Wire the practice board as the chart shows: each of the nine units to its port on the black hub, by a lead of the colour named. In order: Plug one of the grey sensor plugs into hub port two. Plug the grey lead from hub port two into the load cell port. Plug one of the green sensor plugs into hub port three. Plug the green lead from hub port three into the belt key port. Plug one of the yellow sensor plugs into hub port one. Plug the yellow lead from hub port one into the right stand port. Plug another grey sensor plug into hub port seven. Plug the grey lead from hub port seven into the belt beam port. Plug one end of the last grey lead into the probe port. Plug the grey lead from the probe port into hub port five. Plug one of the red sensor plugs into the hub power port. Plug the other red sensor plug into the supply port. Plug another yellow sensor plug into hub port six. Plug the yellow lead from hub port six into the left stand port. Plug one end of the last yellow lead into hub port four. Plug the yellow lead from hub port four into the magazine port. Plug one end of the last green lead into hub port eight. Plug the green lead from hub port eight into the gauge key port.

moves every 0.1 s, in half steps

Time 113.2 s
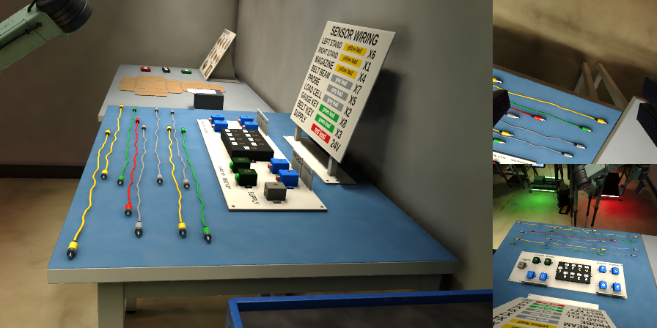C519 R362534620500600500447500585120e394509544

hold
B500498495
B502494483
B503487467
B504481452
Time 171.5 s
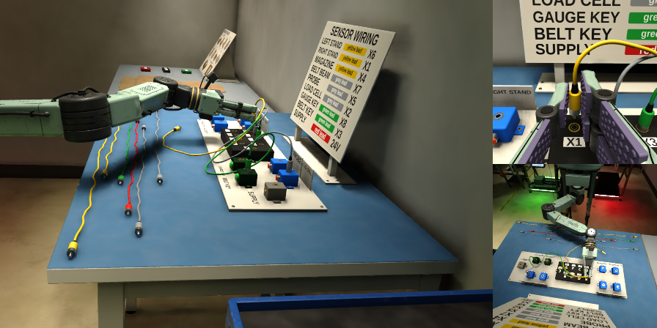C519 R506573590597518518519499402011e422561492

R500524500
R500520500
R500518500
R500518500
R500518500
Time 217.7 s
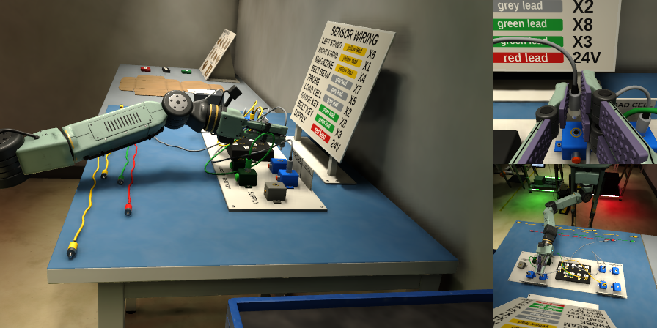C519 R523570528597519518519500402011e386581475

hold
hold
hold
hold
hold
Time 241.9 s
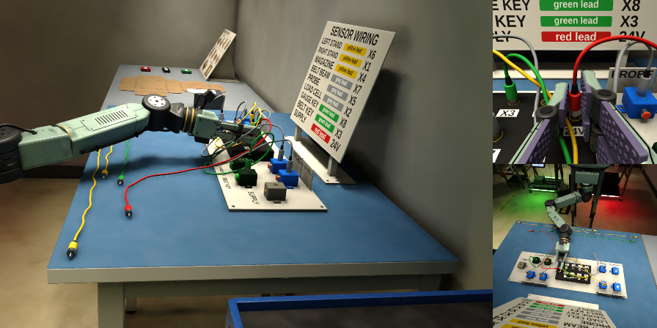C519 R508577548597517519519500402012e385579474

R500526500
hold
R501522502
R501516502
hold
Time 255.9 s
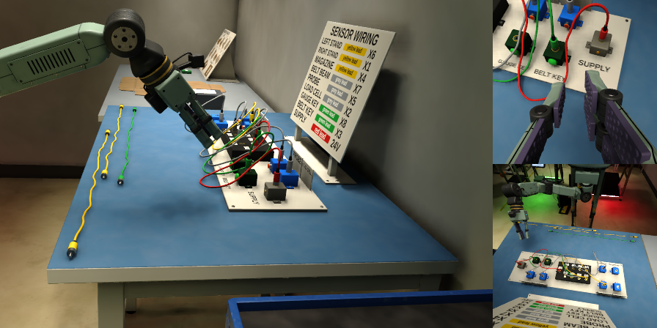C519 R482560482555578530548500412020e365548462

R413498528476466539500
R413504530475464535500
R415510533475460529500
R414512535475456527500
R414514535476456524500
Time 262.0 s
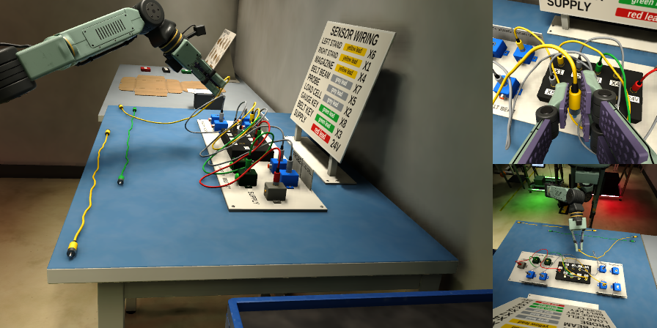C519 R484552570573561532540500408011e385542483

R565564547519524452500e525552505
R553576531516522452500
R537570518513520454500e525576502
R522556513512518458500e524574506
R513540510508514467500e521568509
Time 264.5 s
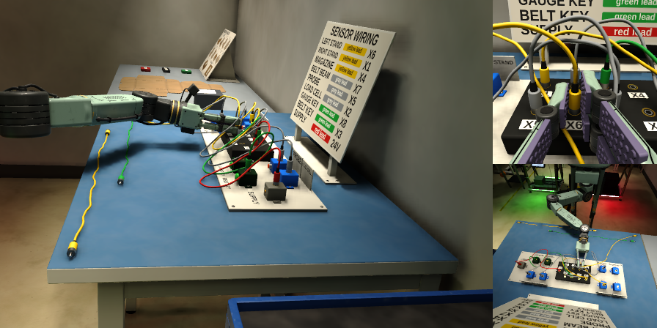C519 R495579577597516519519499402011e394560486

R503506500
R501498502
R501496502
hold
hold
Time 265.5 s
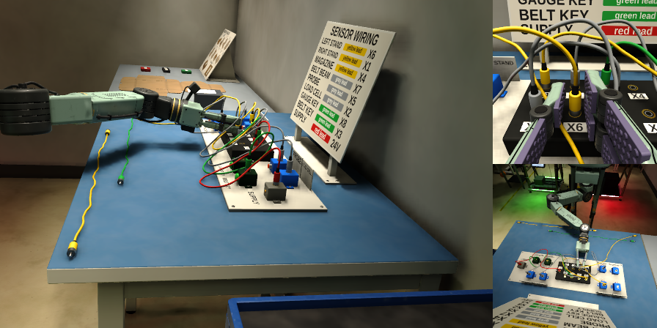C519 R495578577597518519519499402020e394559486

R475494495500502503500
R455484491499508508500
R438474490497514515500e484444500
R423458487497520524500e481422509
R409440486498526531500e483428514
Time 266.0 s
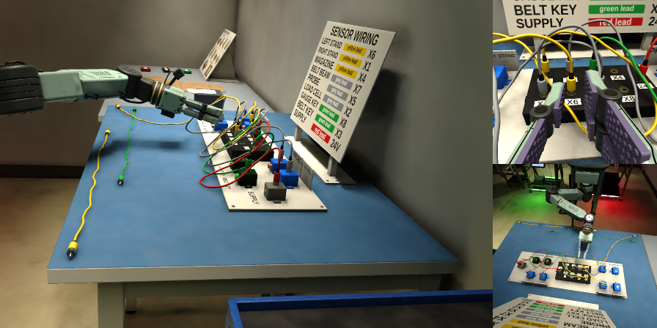C519 R480571574595531508508500400020e390549485

R402438503497528534500e506460534
R400450534499528535500e534486563
R405470561500528537500e545478598
R409482578502530536500e544466621
R413490586505530533500e527454627
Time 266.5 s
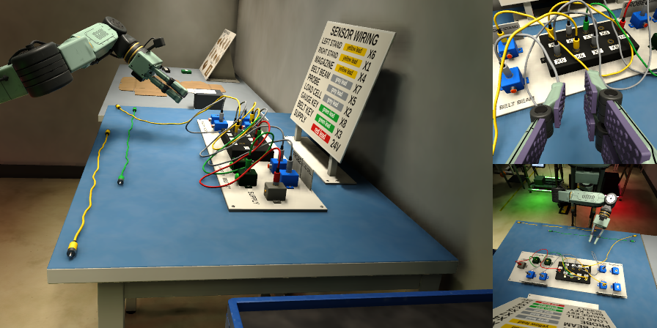C519 R455561587580559486483500401020e396541503

R415496592506530534500e519460632
R418500595509530535500
R422504596510528533500
R425506594512528532500e496480615
R423506595513528531500e482470608
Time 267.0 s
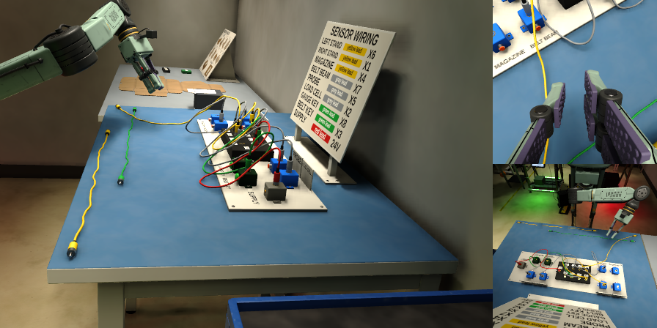C519 R434562612553581475457500410020e399534537

R425506594515528529500e476474597
R428510594518526530500e478488591
R431512591519526528500e481500582
R429514593521526527500e484512577
R430516590522526526500
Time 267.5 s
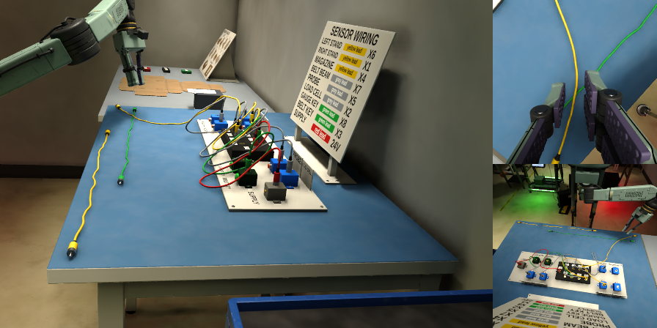C519 R415565637524595480436500423020e394531561

R430518590522526526500
R428524591524526524500
R430532587527526522500
R441544572528528521500
R463554545528528521500
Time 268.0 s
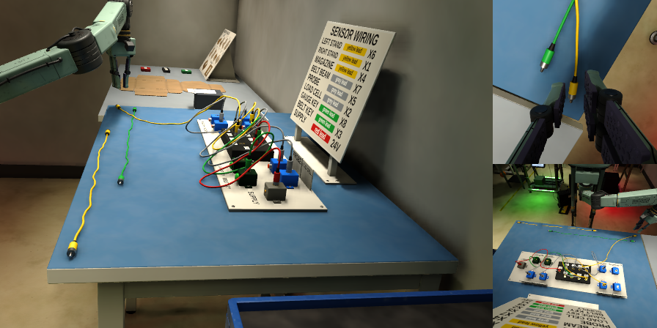C519 R397573659500600499419500442020e392539574

R483556523527524519500
R497548505523520514500
R502532499516514510500
hold
R500502497
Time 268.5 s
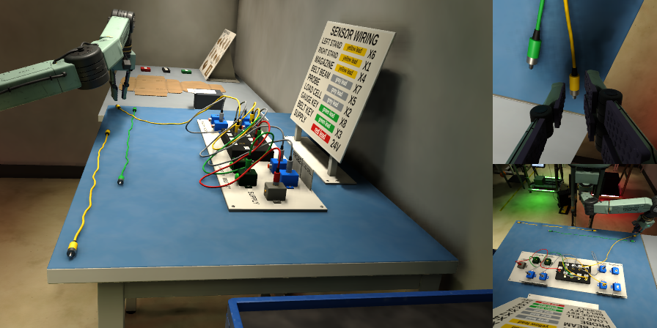C519 R396582661492599514412500453019e399547565

hold
hold
R503516500503500500500
R504530499
R504538499
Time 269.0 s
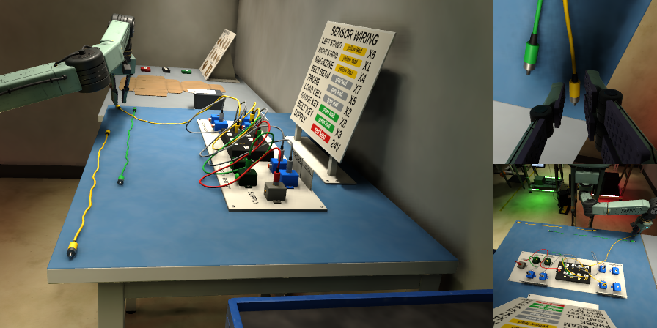C519 R396586660492598515412500453019e401549564

R502532499
R500524500
R500516500
R500508500
hold
hold
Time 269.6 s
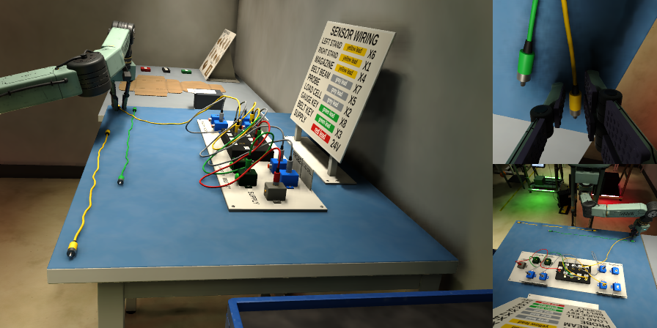C519 R396591660492598516412500453019e402551563

R500502500500500500481
hold
hold
hold
hold
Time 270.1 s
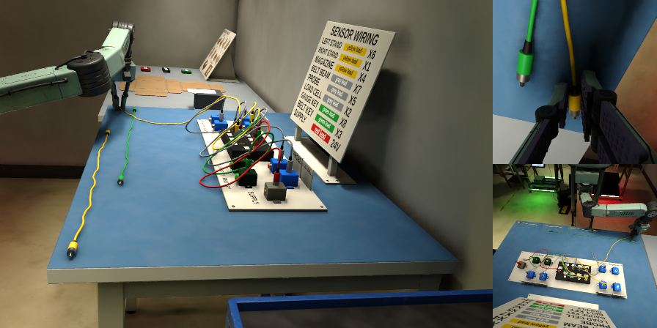C519 R396591660492598515412500453012e402551563

hold
R500492500499500498500
R500474500
R503452500493494495500
R511434498485486492500
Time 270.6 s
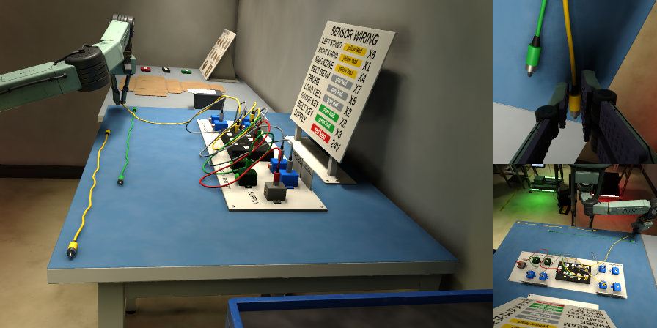C519 R397586660493599513413500451012e400548565

R533428495477478486500
R563430488473474481500
R581434475472470477500
R585444458472470474500
R583454449474470473500
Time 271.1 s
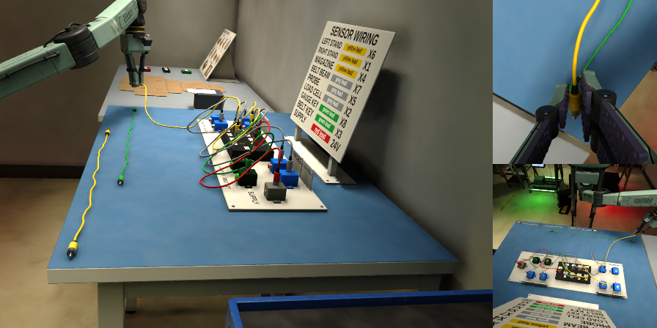C519 R412568655509599490427500432012e389536577

R585458445474470470500
R589462447475470468500
R594466456478470469500
R601466463480470467500
R604468474481470466500
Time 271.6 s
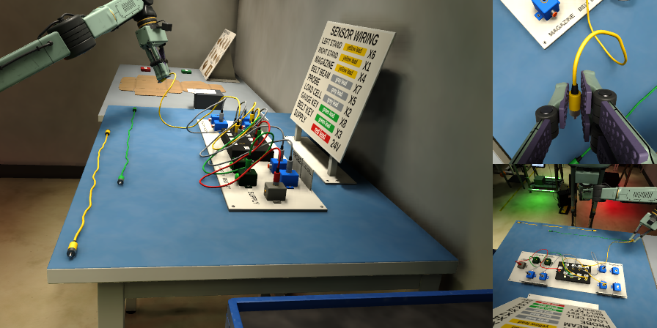C519 R439557642542587476451500413012e387530574

R611472481483470465500
R622476485484468463500
R626478489487468464500e523516475
R627482494490468464500e537538473
R630492491493468461500e548550458
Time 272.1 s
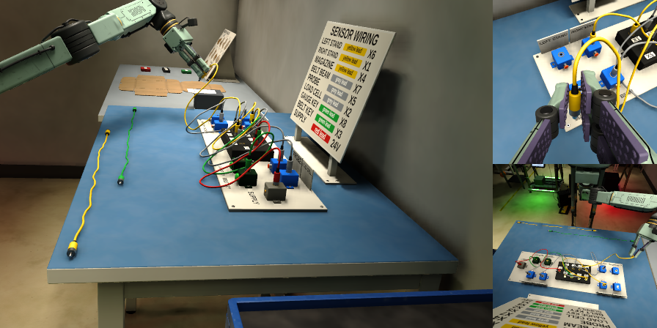C519 R468551638570569481474500403012e391533570

R624500485494468460500e546536440
R615520483497468460500e541526425
R600548488499470462500
R586570492500468460500
R562576499501468462500
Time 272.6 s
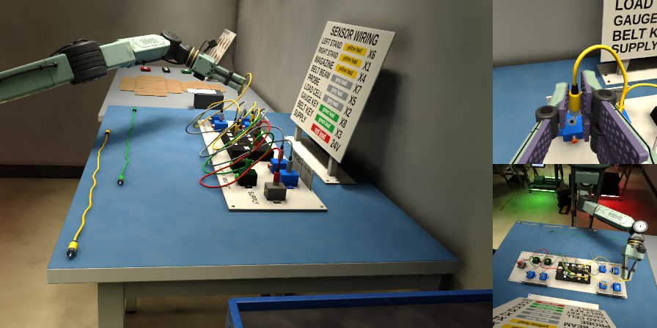C519 R496559635592539501501500400012e402543553

R538564501503470466500
R524550503503474473500
R513534502504482483500
R504518502503492492500
hold
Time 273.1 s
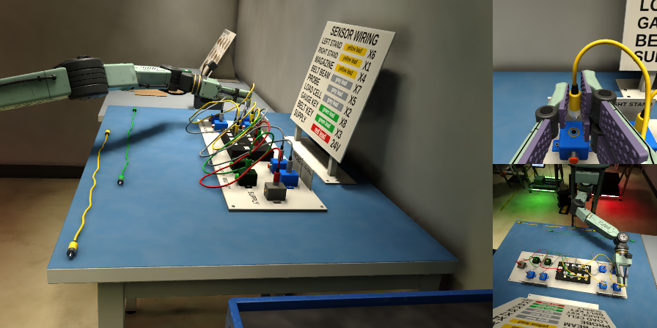C519 R503570635596519519519500402012e406551542

hold
hold
hold
hold
R498508501497500500500
R497516500
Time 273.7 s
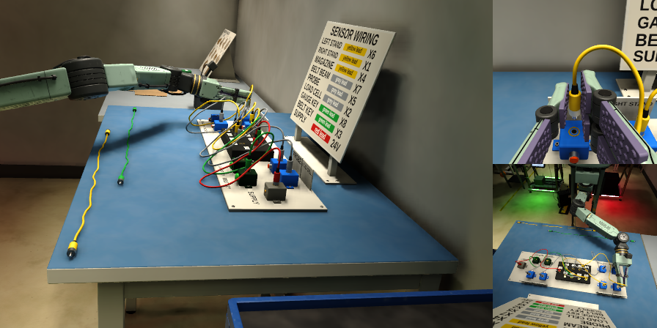C519 R502571635596519519519500402012e406551542

R497522500
R500524500
R500522500
R500518500
R500516500
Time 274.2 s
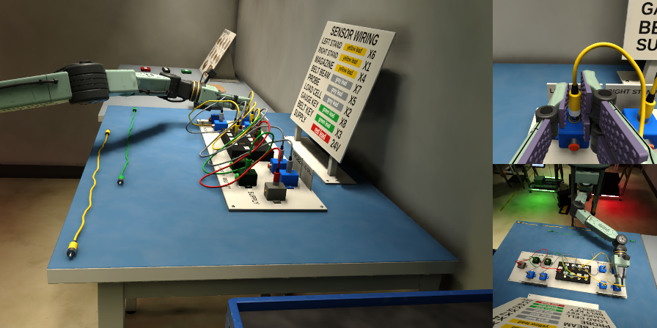C519 R502576635596519519519499402012e407554542

R500518500500500500500
R500524500
R500528500
hold
hold
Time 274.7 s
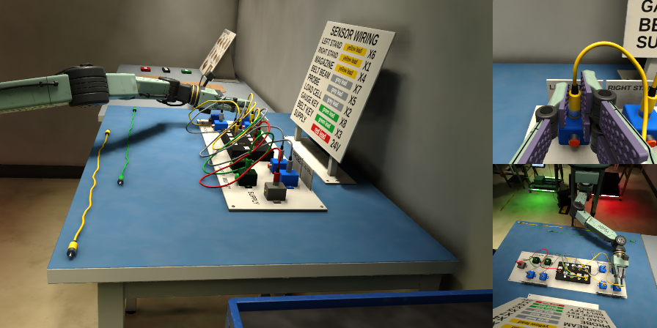C519 R502578635597517519519499402012e407556542

hold
R503506500
R503498500e497490500
R502496499e497488500
R500496500
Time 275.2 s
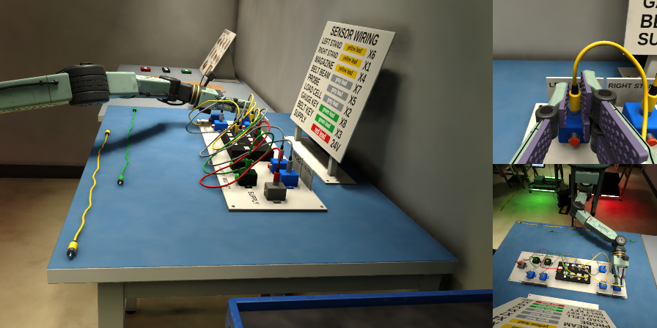C519 R502579635596519519519499402012e407554542

hold
hold
R500496500500500500510
R500496500500500500508
hold
R500502500
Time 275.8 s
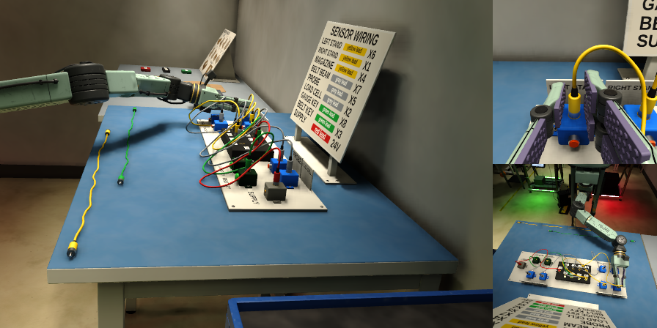C519 R502578635596519519519499402020e407554542

R490500498
R474494494498498501500
R452482491498496507500
R434472485497494515500
R419456480496492522500e480436449
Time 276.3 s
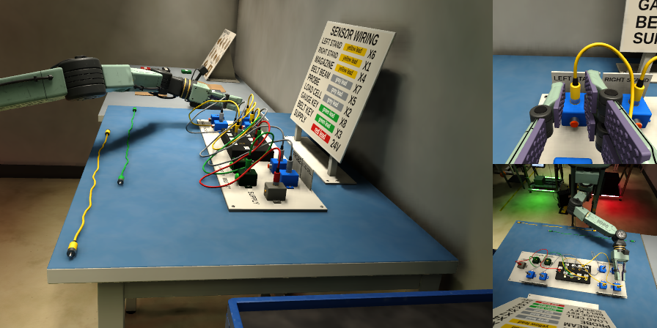C519 R493575633595524521522499402020e405549535

R408438473492490528500e480448440
R413438451491488532500e489486423
R434456414491488532500e495522399
R456476388489488530500e484520390
R464484375489488530500e470504389
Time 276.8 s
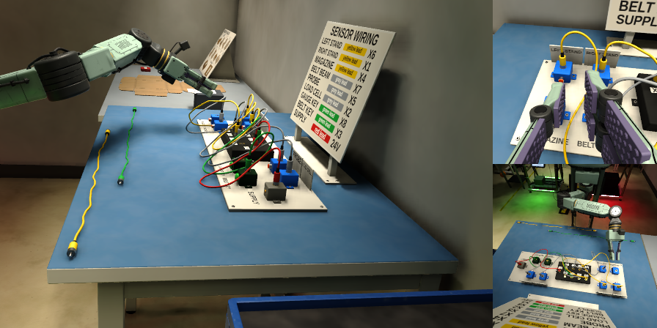C519 R473562616582550527532499405020e401545512

R467488373489488530500
R474494375489486530500
R477498372486486530500
R478498374486486530500
R478498374485484529500
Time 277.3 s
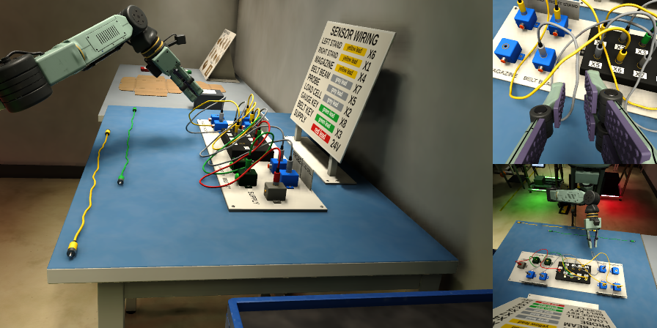C519 R465560582562572530544499410020e390546487

R478502371487484527500
R481502374485482526500
R483502372485480526500e470514460
R483504370484480524500e469506464
R481506368483478523500e467498468
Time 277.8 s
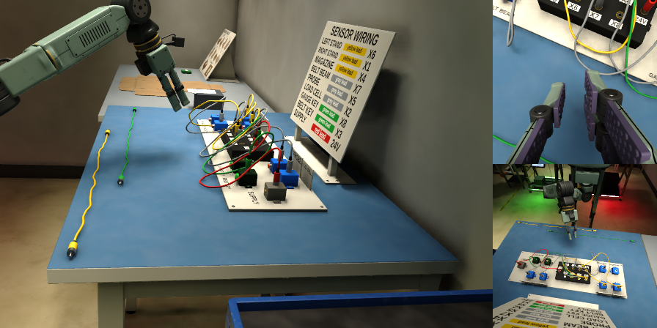C519 R459561548539588528559500419020e380549473

R483506372483476520500e468494472
R483506370484476519500
R483506370483474517500
R483508372485472516500e470482484
R483508372485472513500e469476485
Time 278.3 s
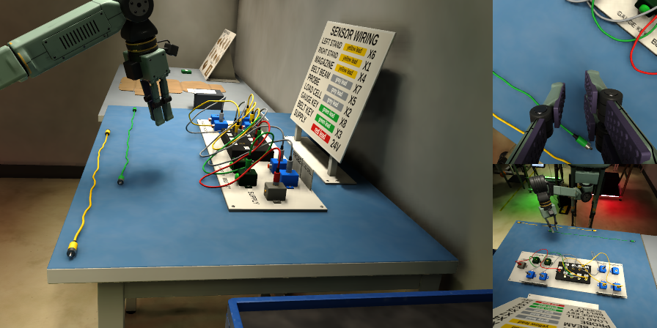C519 R454562515519596522576500435020e371547467

R483508370484472512500e471480488
R482508375485472510500e471474491
R483510372484472509500e475476492
R480508369485470507500
R481510374485470507500
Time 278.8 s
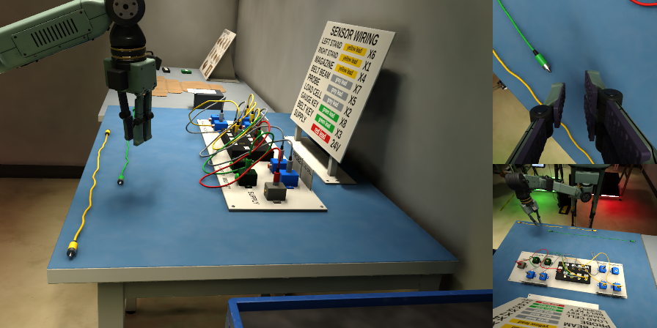C519 R449564480506599512591500458020e364543464

R482512375484470506500
R480512372483470504500
R479514375484470503500
R481516377484470503500
R478520379483470502500
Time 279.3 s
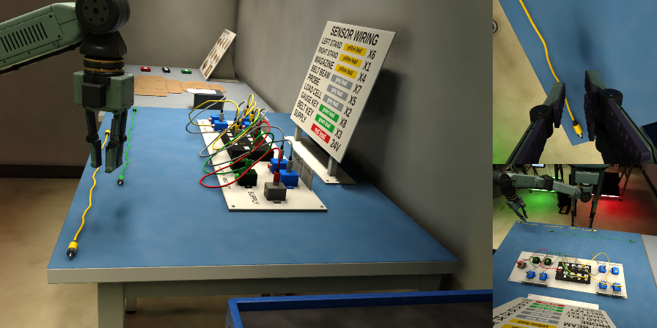C519 R443568446500600500599500485020e362542462

R470526386484470500500
R475536397484470500500
R492548417483470499500
R502552448485472497500
R503548479489478499500
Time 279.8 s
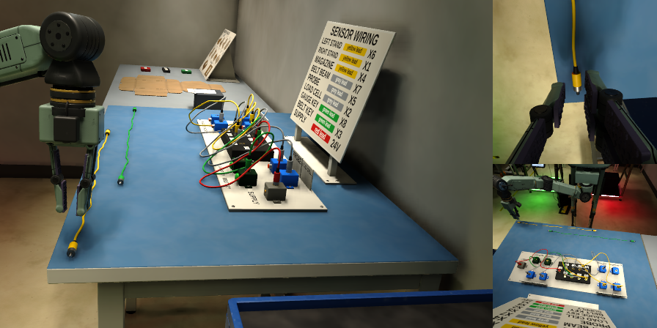C519 R438578423502599487599500513020e356547458

R502534496492484499500
hold
hold
hold
R503516500
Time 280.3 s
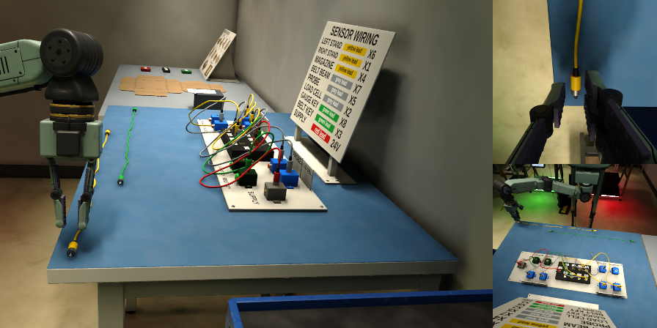C519 R439582422503599483598501520020e354549456

R504532502500502497500
R501536502
R498530501
R500524500
R500516500
